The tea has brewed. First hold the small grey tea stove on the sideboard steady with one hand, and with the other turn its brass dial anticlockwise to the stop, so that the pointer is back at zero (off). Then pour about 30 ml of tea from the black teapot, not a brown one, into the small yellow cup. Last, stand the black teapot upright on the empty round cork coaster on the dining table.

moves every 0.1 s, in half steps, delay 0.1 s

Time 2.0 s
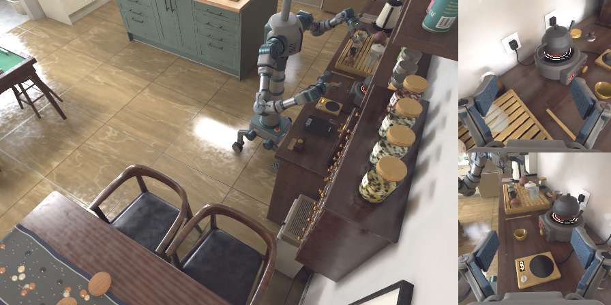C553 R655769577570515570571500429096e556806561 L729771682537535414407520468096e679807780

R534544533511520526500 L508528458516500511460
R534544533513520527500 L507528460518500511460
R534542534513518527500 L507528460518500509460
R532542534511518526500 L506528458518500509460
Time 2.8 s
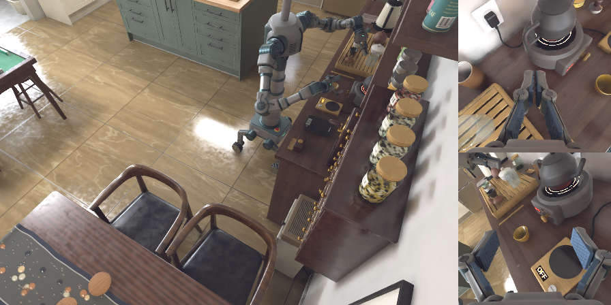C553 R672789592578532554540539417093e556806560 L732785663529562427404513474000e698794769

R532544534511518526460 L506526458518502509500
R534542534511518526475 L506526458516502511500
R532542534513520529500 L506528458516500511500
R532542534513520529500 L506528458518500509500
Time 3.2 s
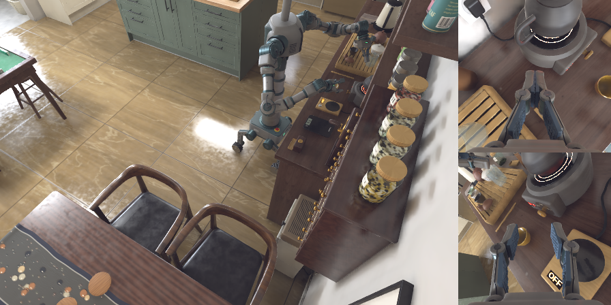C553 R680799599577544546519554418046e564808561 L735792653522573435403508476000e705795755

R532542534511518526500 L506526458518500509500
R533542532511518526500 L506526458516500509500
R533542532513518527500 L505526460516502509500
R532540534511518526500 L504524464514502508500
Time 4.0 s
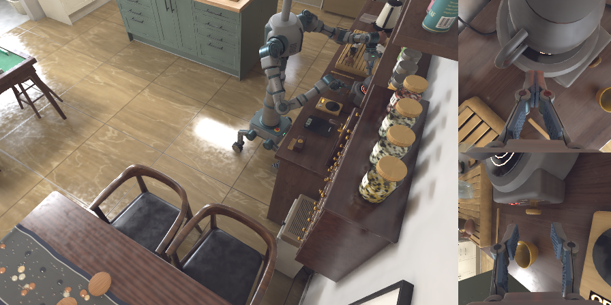C553 R695818613567565537473567431046e587816571 L738804636511588454402501478000e711794730

R507512510504506507500 L499504489
R499502504501502502500 L497498497
hold
hold
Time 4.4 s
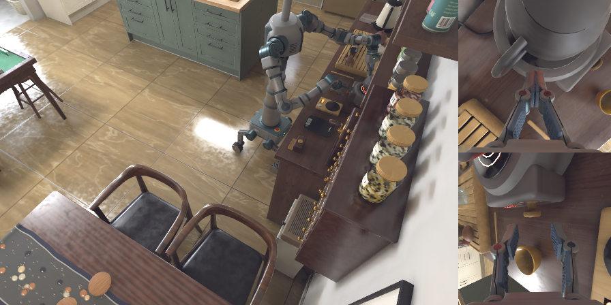C553 R697821615565567536467567434046e592817574 L738805634510590457402500478000e712793726

hold
hold
R496496499
R496494499 L496494501
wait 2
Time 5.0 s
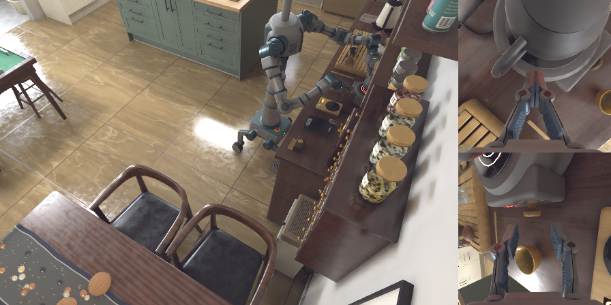C553 R697821615565567536467567434046e592817573 L738805635510590457402500478000e712793726

hold
L499504496
L500518492
L499528487
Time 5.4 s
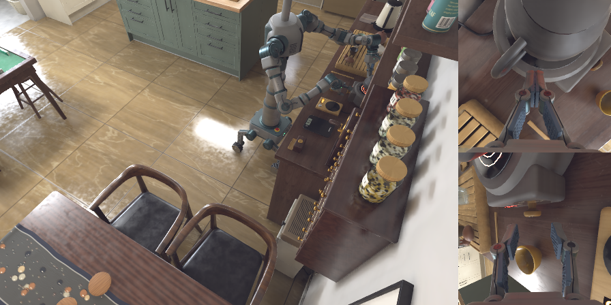C553 R697820615565567536467567434046e592817573 L738806634510590457402500478000e712793725

L499530487
L499524489500502500500
L500512494
L499506496
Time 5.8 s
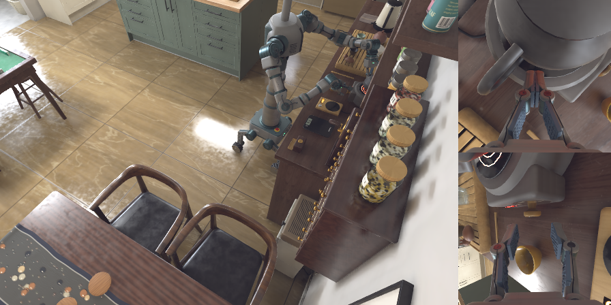C553 R697820615565567536467567434046e592817573 L739812631509590457402500479000e710795724

L499504498
L499504498
L499506498
R498498499
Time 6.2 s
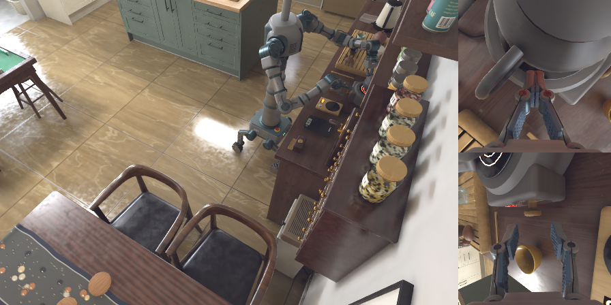C553 R697820615565567536467567434046e592817573 L739813631509590457402500479000e710796724

hold
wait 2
R513510506
R530522513
R535528516
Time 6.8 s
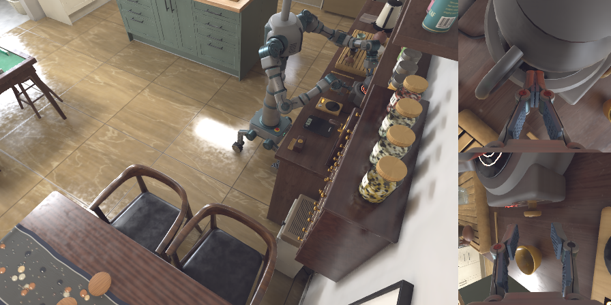C553 R698821616565567536467567434046e592817574 L739813631509590457402500479000e710796724

R532528517
R525522513
R518516509500500500460
R509508505500500500460
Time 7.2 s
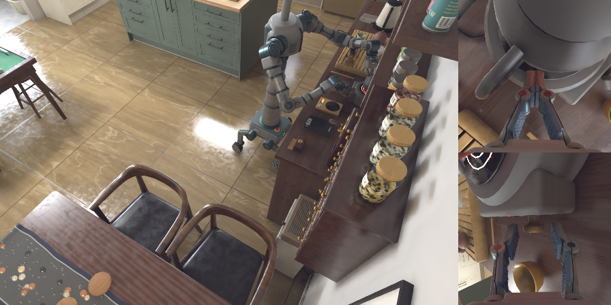C553 R705828619565567536467567433046e598819579 L739813631509590457402500479000e710796724

R503502503500500500460
R498500499498500499471
R500500500498500501500
R500500500488500507500
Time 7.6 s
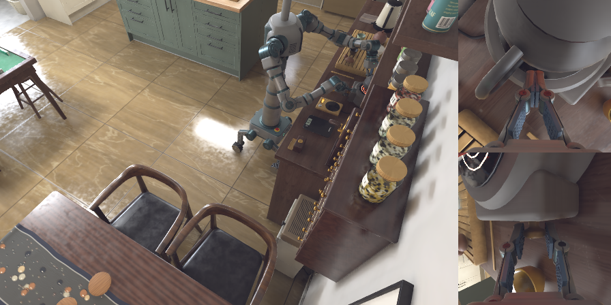C553 R707829620565567536467567433028e599819580 L739813631509590457402500479000e710796724

R500500500478500511500
R500500500471500515500
R500498500467498516500
R500498500466498517500
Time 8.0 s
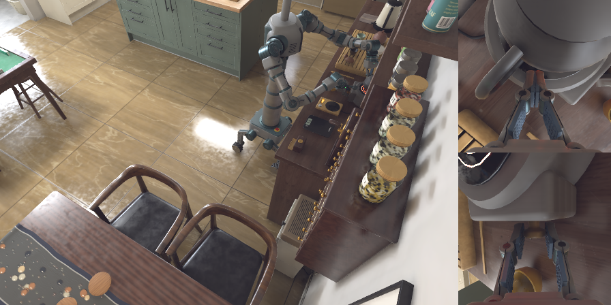C553 R707829620560576525463554425028e604815579 L739813631509590457402500479000e710796724

R500498500466498517500
R500498500466498517500
R500498500468498516500
R500498500467498516500
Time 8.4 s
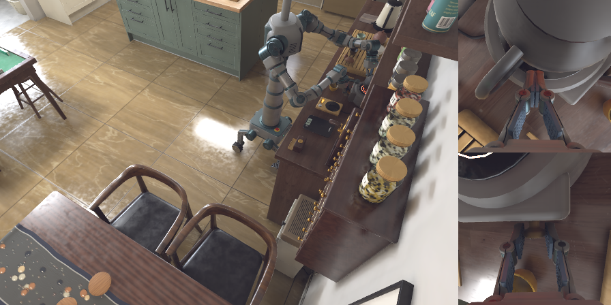C553 R707829620549587504457528414028e614808581 L739813631509590457402500479000e710796724

R499498502466498517500e550460516
R501498502466498517500e552444508
R501500502466498517500e552432506
R501500502468498518500e551428512
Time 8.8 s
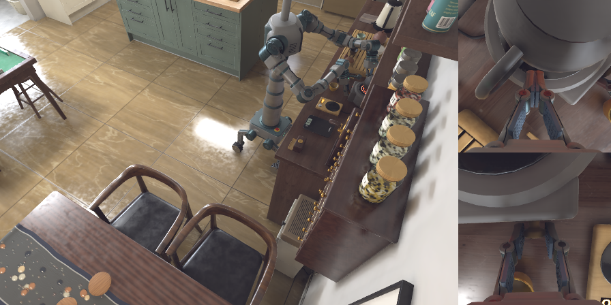C553 R707829620538591481456500410028e625799583 L739813631509590457402500479000e710796724

R501500502468498518500e550428520
R501500502468498518500e550430529
R501500502467498516500e548434536 L499508496
R501500502467498516500e544440544
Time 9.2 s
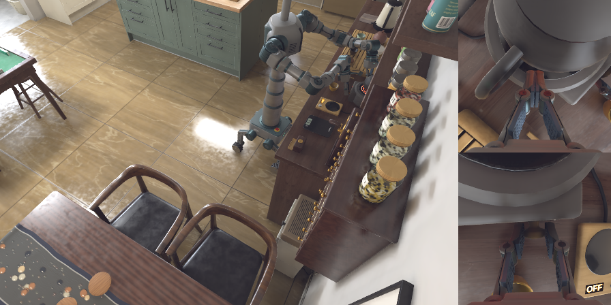C553 R707829620526587458457471414028e635784587 L739813631509590457402500479000e710796724

R501500504468498518500e540444551 L499506496
R501500502468498518500e536458558
R501500502468498518500
R501500502468496518500
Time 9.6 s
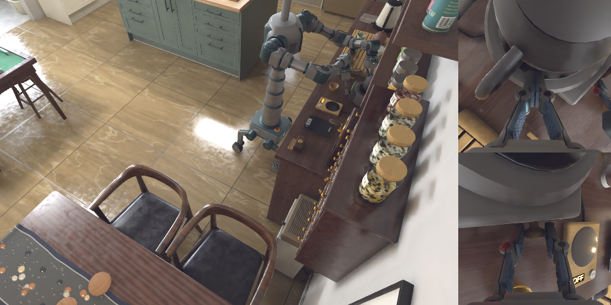C553 R707829620516576437462446425028e644772598 L739813631509590457402500479000e710796723

R501502502468496518500
R501502502470496517500
R501502502475496514500
R501502502485496508500
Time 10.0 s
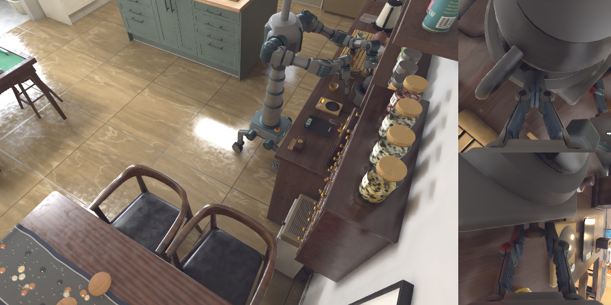C553 R707829620507559420470425441028e648772610 L739813631509590457402500479000e710796723

hold
hold
R503500505499498502518
hold
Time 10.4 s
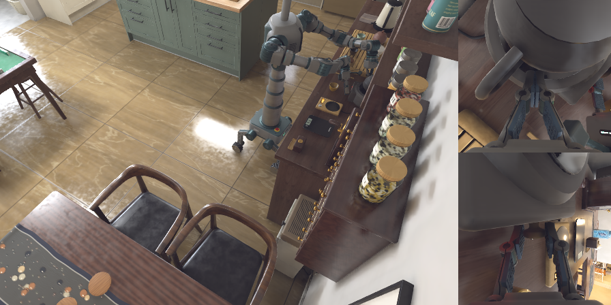C553 R706829620506555417473420446028e649773613 L739813631509590457402500479000e710796723

hold
hold
R496496501 L499506498
R496482515509500496500 L497496503
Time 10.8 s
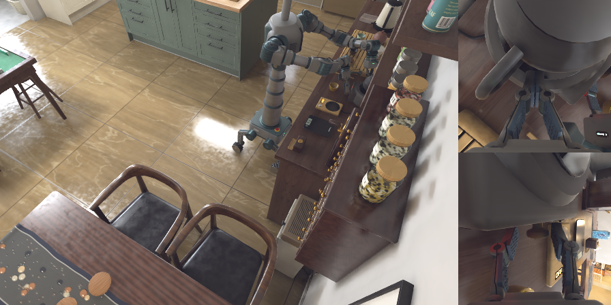C553 R707829621506555416474420446046e649773614 L739813631509590457402500479000e710796723

R495468534517498492500 L496486507
R488462536522492489500e497464472 L494470513
R479466529525486486500e497452460 L491460518500500500540
R477472516525482486500e487448444 L488458521498504499540
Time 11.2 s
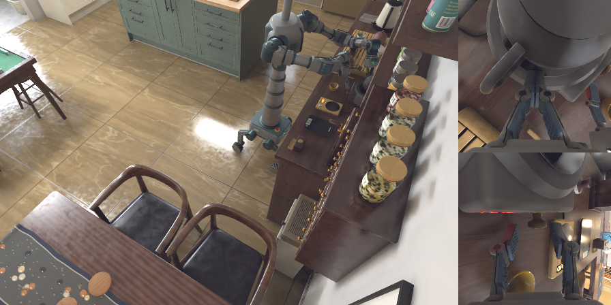C553 R706824627512563423472428437046e649768610 L739811632509590457402500479000e711795725

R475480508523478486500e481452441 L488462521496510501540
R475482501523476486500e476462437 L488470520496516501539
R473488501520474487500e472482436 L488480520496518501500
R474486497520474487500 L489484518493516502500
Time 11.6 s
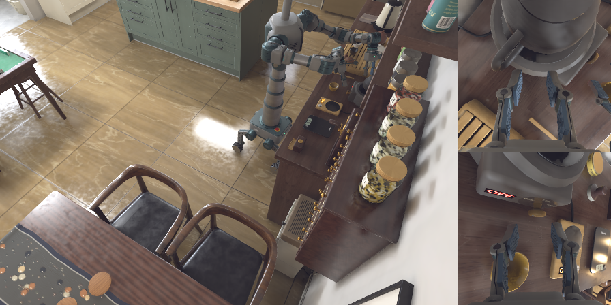C553 R702820630531573439477443421046e645758597 L737803637506589454401499486045e712792729

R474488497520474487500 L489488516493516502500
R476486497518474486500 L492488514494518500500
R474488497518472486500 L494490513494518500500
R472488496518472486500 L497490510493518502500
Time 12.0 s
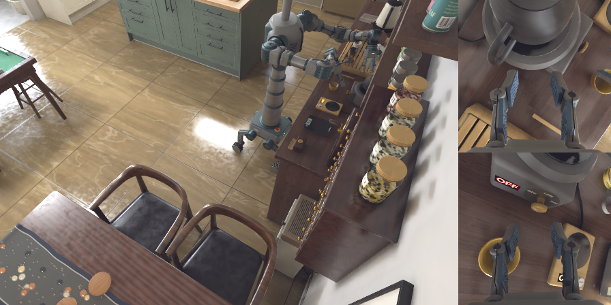C553 R696817629550576458489457410046e637755582 L736801641499586449400498499046e711792734

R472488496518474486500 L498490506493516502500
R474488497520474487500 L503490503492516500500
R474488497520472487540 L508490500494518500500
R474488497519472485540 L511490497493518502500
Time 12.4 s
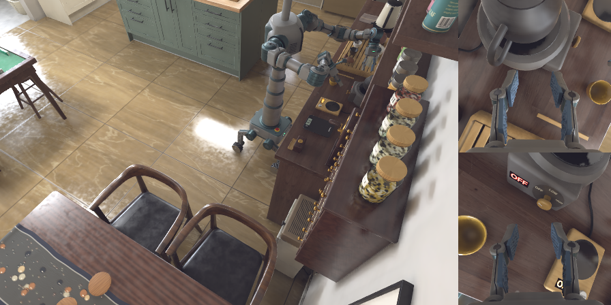C553 R691815629564574481505471404046e624756568 L736799642491583445401498512046e711792736

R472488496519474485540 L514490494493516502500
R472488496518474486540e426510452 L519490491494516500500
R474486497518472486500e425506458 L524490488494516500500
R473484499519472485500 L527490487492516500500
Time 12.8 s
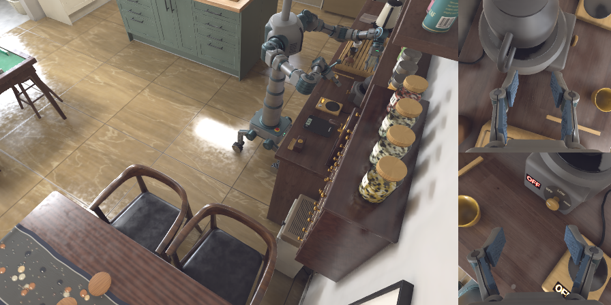C553 R685813628573568505523483404092e609759556 L740798641482580443403497526046e712791733

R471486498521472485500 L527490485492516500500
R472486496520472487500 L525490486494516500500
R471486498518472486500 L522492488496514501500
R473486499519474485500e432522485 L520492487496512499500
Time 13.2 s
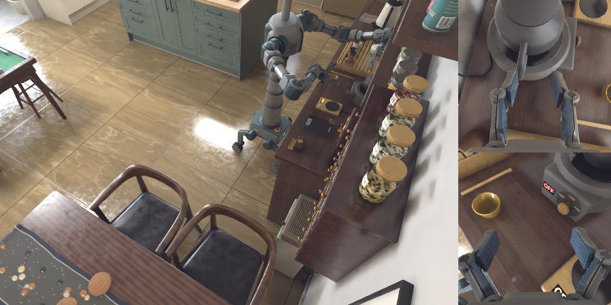C553 R680810628576557531541493409096e591762549 L747796638474577441407498538046e714788726

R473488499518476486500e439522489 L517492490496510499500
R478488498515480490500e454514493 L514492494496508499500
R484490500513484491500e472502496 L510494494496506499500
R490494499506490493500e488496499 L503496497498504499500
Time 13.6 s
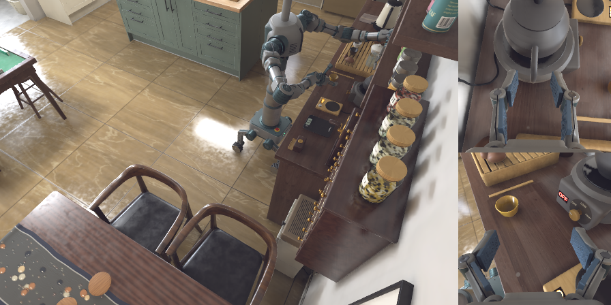C553 R675808627574545551557499418096e578766546 L751795636469575441411499546046e715784720

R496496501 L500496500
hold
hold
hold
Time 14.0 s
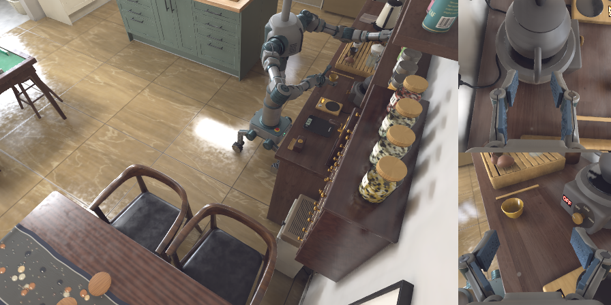C553 R674807627573541555560500420096e575765546 L752795635468574441412500547046e715783719

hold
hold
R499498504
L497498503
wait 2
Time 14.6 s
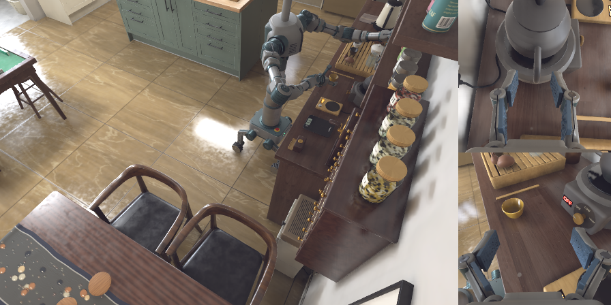C553 R674807627572542555560500420096e576766546 L752795635468574441412500547046e715783719

hold
R498498514 L493502494507500496500
R500498529 L489508489515498492500
R501496542e523544508 L483512485520498489500
R501496548 L482514482520500489500
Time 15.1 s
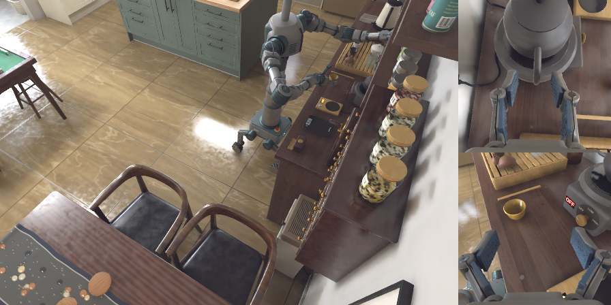C553 R674807630572542555560500420096e578768546 L751796634471578445412500547046e715783718

R502498552 L484514483518500488500
R502496552502500499500 L485514485517498490500
R502496551e532548519 L489514489
R500496544e529544521 L492512492502500499460
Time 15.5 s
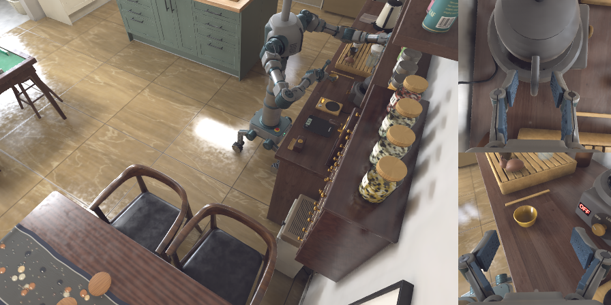C553 R675807641572541555560501420096e585779550 L748800630478587457411500546046e715781714

R500496535 L495508496500500500460
R501496527 L496502499500500500460
R498496516 L498498501500500500468
L498496501
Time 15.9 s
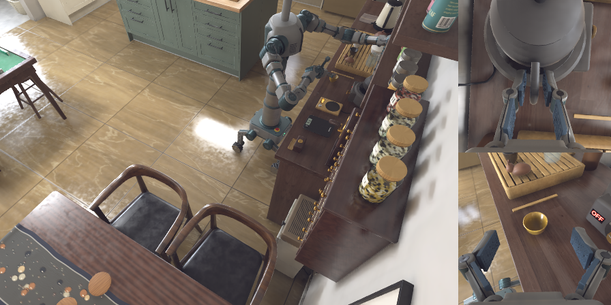C553 R676807649573541555560501420096e590786553 L748803629478588458411500546013e714782713

hold
hold
hold
hold
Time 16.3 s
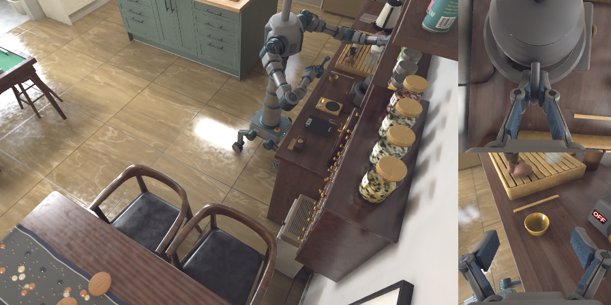C553 R675807649573541555560501420096e591786554 L748803629478588458411500546008e714782713

L498490501
L496482501
R498498501 L496470499
L496462501
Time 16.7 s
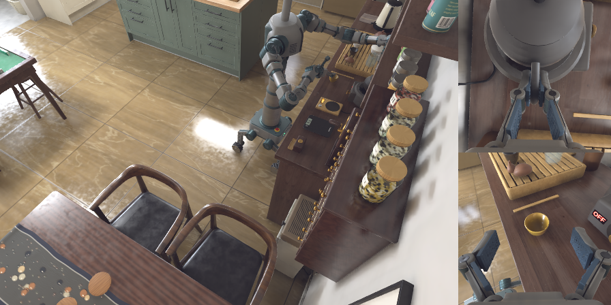C553 R676807649573541555560501420096e591786554 L748802629478589459411500546008e715781712

L495470503
hold
hold
L498494499
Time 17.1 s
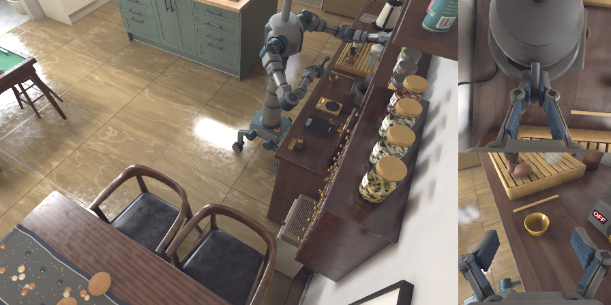C553 R676807649573541555560501420096e591786554 L747797629478589459411500546008e715779712

hold
L495494503
L485492515
L473490528498498499500
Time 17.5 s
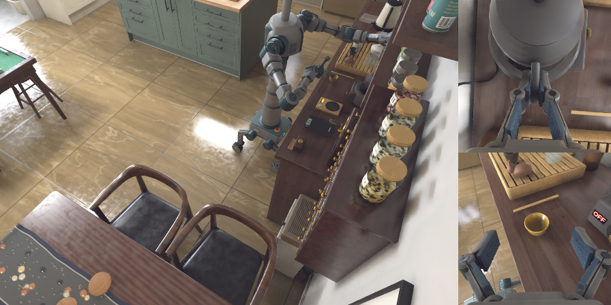C553 R676807649573541555560501420096e591786554 L747797629478589459411500546008e715779712

L464490540500498500500
L457488550502498501500
L450486559504496501500e501506563
L444486565504496499500e499502568
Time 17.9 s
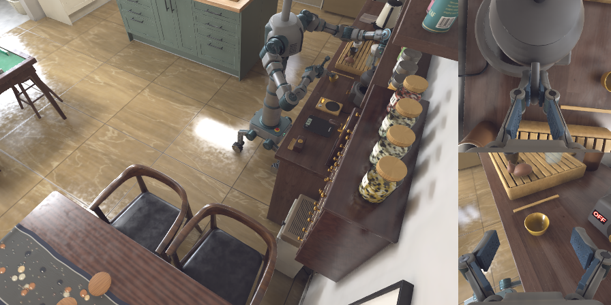C553 R676807649573541555560501420096e591786554 L741796637480589460410500544008e715783722

L441486569504496499500e498494574
L441486569504496501500e497484576
L441486569506496502500e493488569
L441484569506494500500e490488564
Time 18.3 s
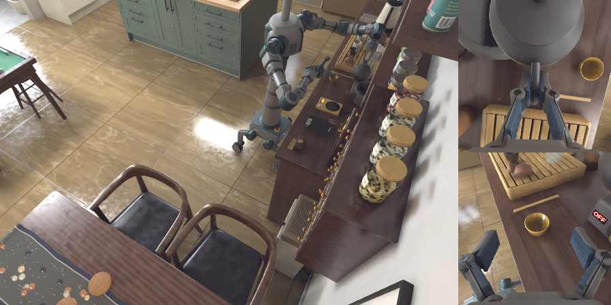C553 R676807650573541555560501420096e591786554 L729794652483591463409500541008e715781739

L445482570509492498500e489484561
L446484572511492499500e486486556
L452488576511490497500
L457496577512490495500
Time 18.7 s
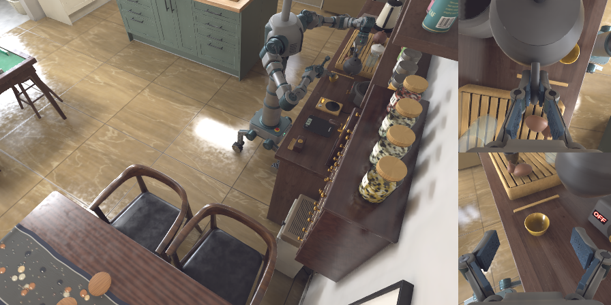C553 R676807650573541555560501420096e591786554 L717792667487594469407499536008e712778754

L465510580511490497500
L471520579511490499500
L476530578509492498500
L478534577507494498500
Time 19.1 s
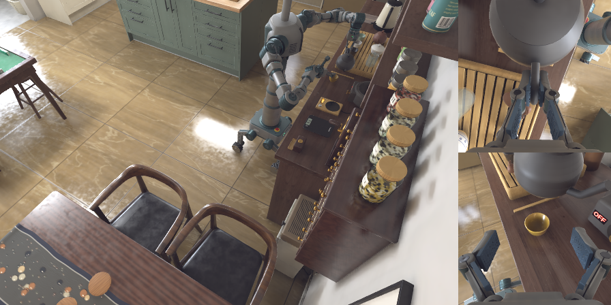C553 R676807650573541555560501420096e591786554 L709795685493597477404500529008e705774770

L481536576506496500500
L482536572506496500500
L483532562505496497500
L485526552503496497500
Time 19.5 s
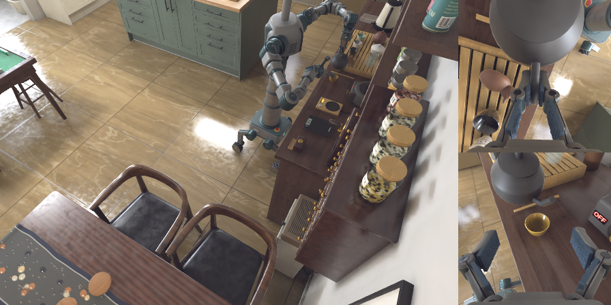C553 R676807650573541555560501420096e591786554 L706804701495598482403499525008e692762788

L489520540502496499500
L491512531
L495504517500498500500
hold
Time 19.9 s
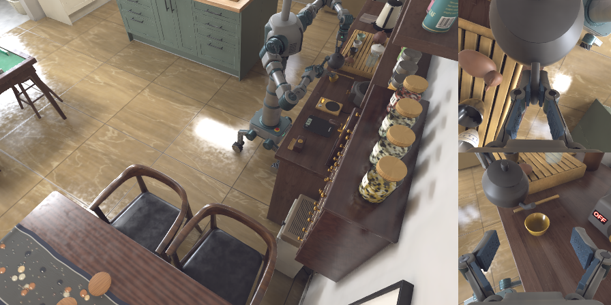C553 R676807650573541555560501420096e590786554 L703810711497599485403500522008e683750796

hold
hold
hold
hold
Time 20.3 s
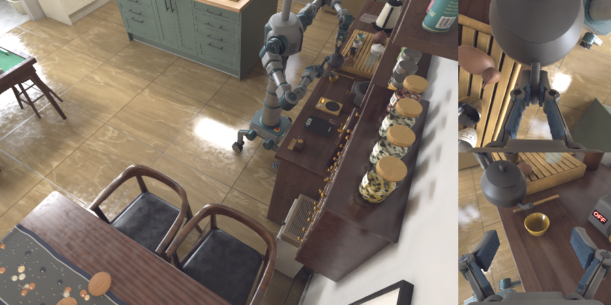C553 R676807650573541555560501420096e590786554 L703811712497599485402500522008e682749796

L495494496
L495494495
hold
hold
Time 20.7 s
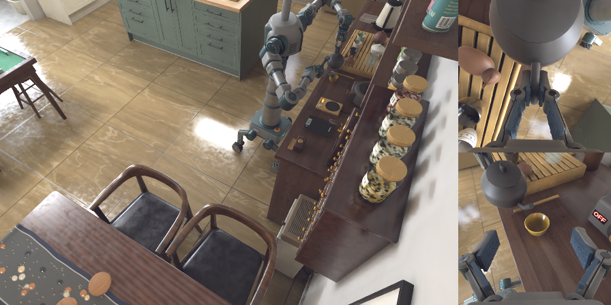C553 R676807650573541555560501420096e590786554 L703811711497599485402500522008e683750796

hold
L490478497507502498500
L488464492518502497500
L491466489520500495500
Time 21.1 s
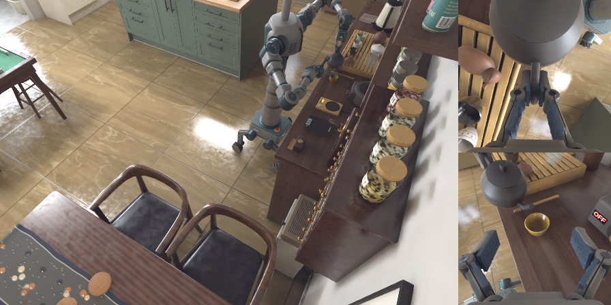C553 R676807650573541555560501420096e590786554 L703809711497599488403500522008e684752795

L493472488518498497500
L494474486518498497500
L492474485518500497500e550554433
L492476483516500496500e543518444
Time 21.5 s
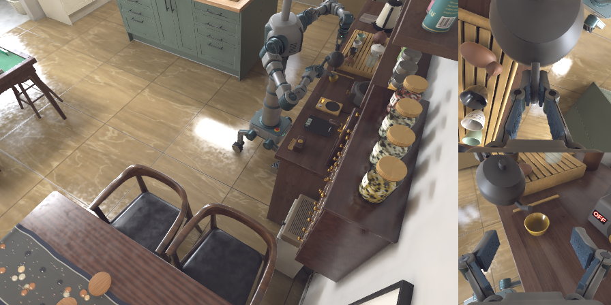C553 R676807650573541555560501420096e590786554 L702803709501600504402500522008e696767784

L494478486512500495500e532486459
L494482492507500498500e518482480
Le504492493
hold
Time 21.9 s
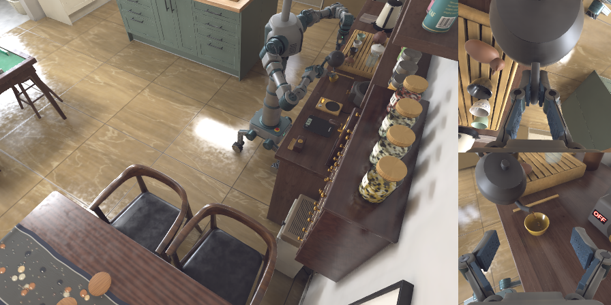C553 R676807649573541555560501420096e591787553 L701800706504599515403501522008e703768775

hold
hold
hold
hold
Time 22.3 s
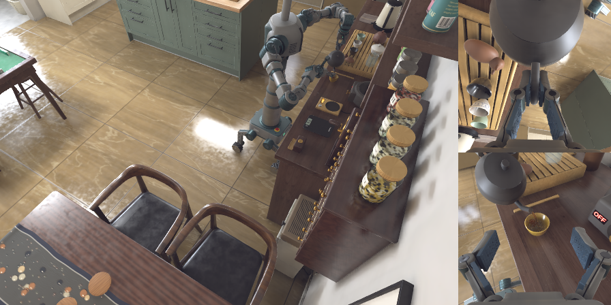C553 R676807650573541555560501420096e591786554 L701800707504599515402500522008e703768775

hold
hold
hold
hold
